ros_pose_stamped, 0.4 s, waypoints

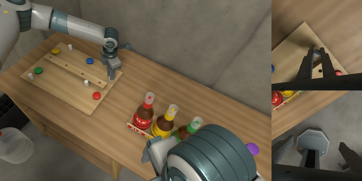R 442 -4 387, 0 0 -100, 0 -100 0, 128. L 509 578 53, 0 0 -100, 16 -99 0, 19. Base. Camera 334 -5 848, 28 48 -83, 92 -37 10
right_pose: {position: {x: 0.4420, y: -0.0040, z: 0.3865}, orientation: {x: 1.000, y: 0.000, z: -0.001, w: 0.001}}
right_gripper: {position: 0.1280}
left_pose: {position: {x: 0.5092, y: 0.5783, z: 0.0528}, orientation: {x: 0.997, y: 0.080, z: 0.001, w: 0.000}}
left_gripper: {position: 0.0195}
base: {forward: 0.0000, left: 0.0000, turn_left: 0.000}

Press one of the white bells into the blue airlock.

right_pose: {position: {x: 0.4418, y: -0.0040, z: 0.3866}, orientation: {x: 1.000, y: 0.000, z: -0.002, w: 0.001}}
left_pose: {position: {x: 0.5089, y: 0.5781, z: 0.0996}, orientation: {x: 0.997, y: 0.080, z: 0.001, w: 0.000}}
left_gripper: {position: 0.0000}
base: {forward: -0.0002, left: 0.0000, turn_left: 0.000}
